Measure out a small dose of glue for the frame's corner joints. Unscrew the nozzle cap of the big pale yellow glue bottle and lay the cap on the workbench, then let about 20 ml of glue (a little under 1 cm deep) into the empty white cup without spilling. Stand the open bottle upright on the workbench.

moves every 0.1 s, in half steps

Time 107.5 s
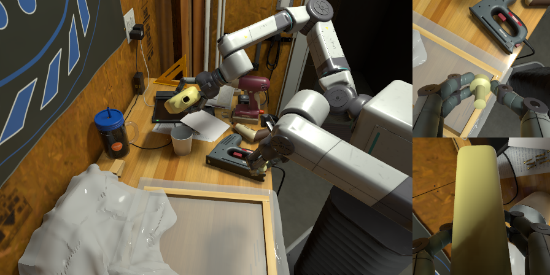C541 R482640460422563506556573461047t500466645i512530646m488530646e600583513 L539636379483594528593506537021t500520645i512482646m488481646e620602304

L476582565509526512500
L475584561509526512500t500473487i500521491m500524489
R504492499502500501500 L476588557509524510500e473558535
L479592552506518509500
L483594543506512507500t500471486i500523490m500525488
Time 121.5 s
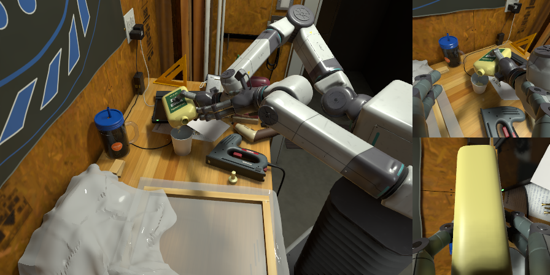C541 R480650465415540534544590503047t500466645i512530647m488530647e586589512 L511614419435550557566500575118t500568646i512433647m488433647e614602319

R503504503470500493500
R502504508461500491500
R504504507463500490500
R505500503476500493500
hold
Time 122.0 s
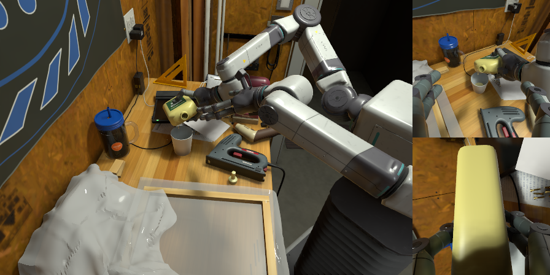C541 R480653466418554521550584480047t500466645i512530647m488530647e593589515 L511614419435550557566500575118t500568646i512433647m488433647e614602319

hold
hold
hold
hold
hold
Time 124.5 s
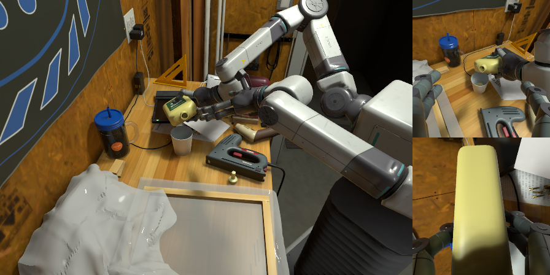C541 R480653466419555520551583478047t500466645i512530647m488530647e592576506 L511614419435550557566500575118t500568646i512433647m488433647e614602319

hold
hold
hold
hold
hold
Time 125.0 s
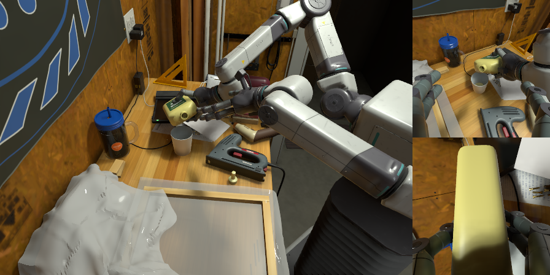C541 R480653466419555520551583478047t500466645i512530647m488530647e592573503 L511614419435550557566500575118t500568646i512433647m488433647e614602319

hold
hold
hold
hold
hold
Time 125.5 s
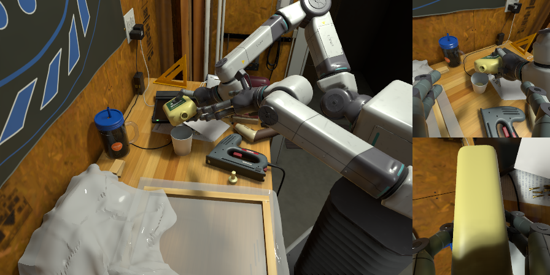C541 R480653466419555520551583478047t500466645i512530647m488530647e592573503 L511614419435550557566500575118t500568646i512433647m488433647e614602319

hold
R501476494485500497500e508516519 L539484483
R498458490470500493500e524540540 L574472464
R499444486461500491500e527550547 L596464453
R501448485463498490500e518540535 L595468457
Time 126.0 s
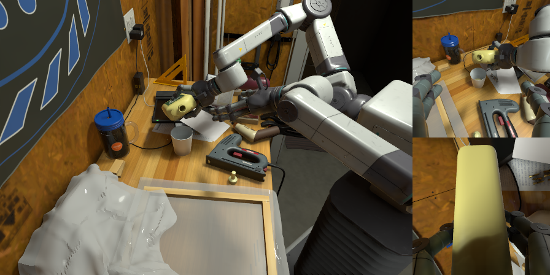C541 R479648464421561510554576464047t500466645i512530647m488530647e597579509 L522610413435549557566500575118t500568646i512433647m488433647e620597308

R497448486461498491500e512534526 L590468456
R492452485461500491500 L583470458
R491456479461502493500 L556482475
R489458470461506493500 L524488490
R482472451462512496500 L506498501
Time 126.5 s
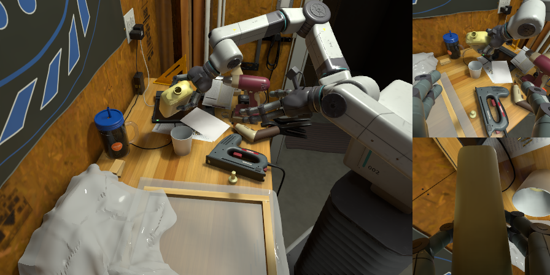C541 R476637459427567489559555440047t500466645i512530647m488530647e599587515 L538605405435549557566500575118t500568646i512433647m488433647e629591296

R474484432465518498500
R469492419467524501500
R468494415469526501500
R469496411469526501500
R470496415469526501500
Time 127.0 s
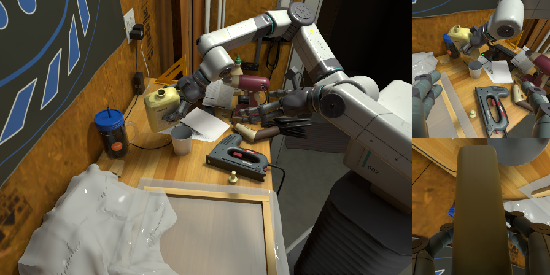C541 R467636439425564484545533417047t500466645i512530647m488530647e582587510 L538605405435550557566500575118t500568646i512433647m488433647e629592296

R470500417468526503500 L504496501
R472508422468526503500
R483536444470524503500
R494566466469524501500
R506590490476518502500
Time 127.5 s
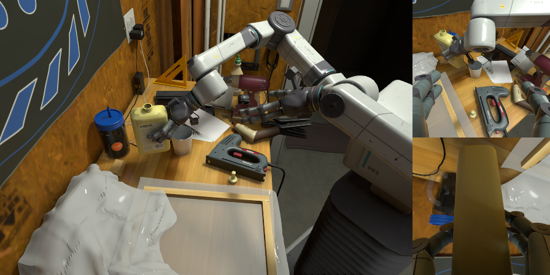C541 R460645422421559485524508403047t500466645i512530647m488530647e566593503 L538605405435550557566500575118t500568646i512433647m488433647e629591296

R511598502482514502500e476546503
R512582507e482536502
R512558506e486530501
R509524502500500500500e489518498
hold
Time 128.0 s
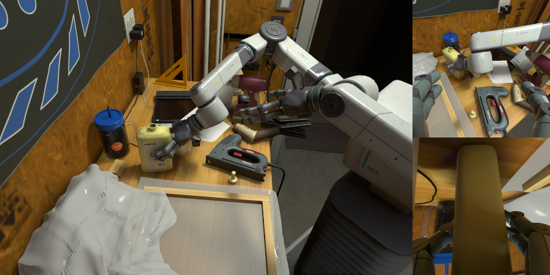C541 R461664423419557486518500402047t500466645i512530647m488530647e562601504 L538605406435550557566500575118t500568646i512433647m488433647e629592296

hold
hold
hold
hold
hold
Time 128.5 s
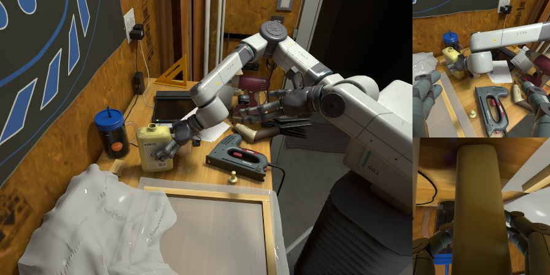C541 R462664423419558486518500402047t500466645i512530647m488530647e562601504 L538605406435550557566500575118t500568646i512433647m488433647e629592296

hold
hold
hold
hold
hold
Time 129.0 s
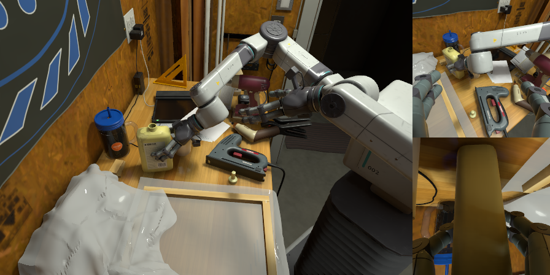C541 R462664423419558486518500402047t500466645i512530647m488530647e562601504 L538605406435550557566500575118t500568646i512433647m488433647e629592296

hold
R502500500t500525493i500480495m500480495
Rt500504499i500496499m500496499
Rt500499500i500501500m500501500
Rt500499500i500501500m500502500
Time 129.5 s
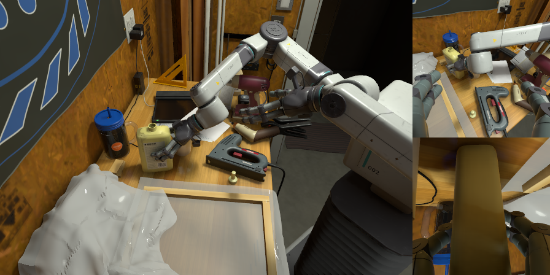C541 R462664423419557486518500402050t500464645i512531647m488531647e562601504 L538605406435550557566500575118t500568646i512433647m488433647e629592296

R502500500500500500500t500500499i500502500m500502500
R506496501t500499500i500502500m500502500
R523484503t500495500i500509500m500509500
R545466508t500487501i500514500m500514500e529472510
R568448511t500487501i500513500m500513500e547462518
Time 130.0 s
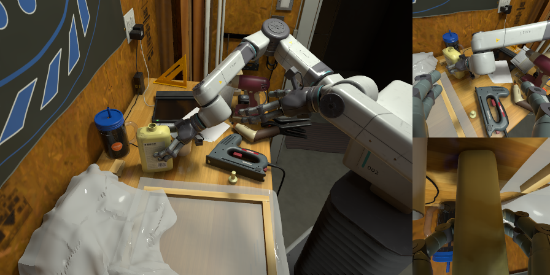C541 R464663423420558486518500402061t500459645i512537647m488537647e565598505 L538605406435550557566500575118t500568646i512433647m488433647e629592296

R584438515t500493501
R590432516t500499500
R584438515t500502500
R556458510
hold
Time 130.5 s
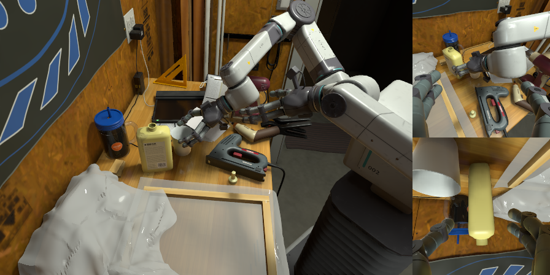C541 R485648427419557486518500402079t500451646i512547647m488547647e584584509 L538604406435550557566500575118t500568646i512433647m488433647e629592296

hold
R500498500
hold
hold
hold
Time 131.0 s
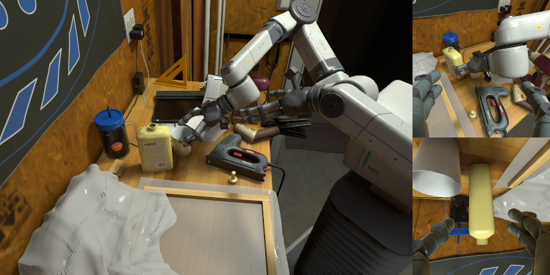C541 R485648427420558486518500402079t500451646i512547647m488547647e584584509 L538605406435550557566500575118t500568646i512433647m488433647e629592296

hold
hold
hold
hold
hold
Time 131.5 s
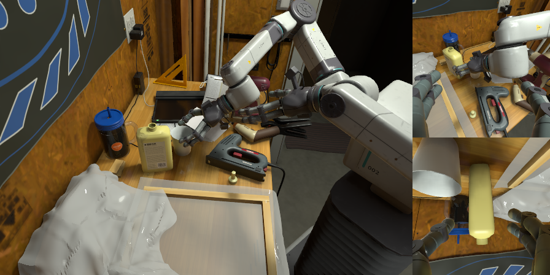C541 R485648427420558486518500402079t500451646i512547647m488547647e584584509 L538605406435550557566500575118t500568646i512433647m488433647e629592296

hold
hold
hold
hold
hold
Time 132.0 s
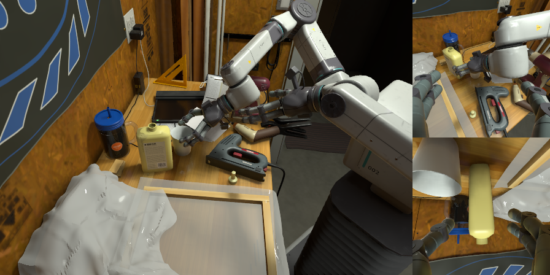C541 R485648427419558486518500402079t500451646i512547647m488547647e584584509 L538605406435550557566500575118t500568646i512433647m488433647e629592296

done
